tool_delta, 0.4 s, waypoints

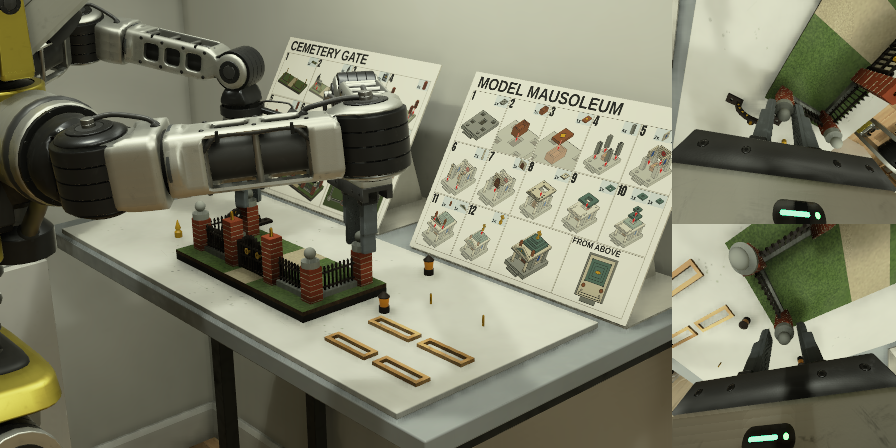R 18 527 1423, 0 100 0, -44 0 90, 35. L -158 529 1641, 0 100 0, -53 0 -85, 24. Base. Camera 618, -1 33 94, 100 3 0

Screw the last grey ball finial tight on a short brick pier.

R500500500500500388500 L500500501500500596476 B500500500
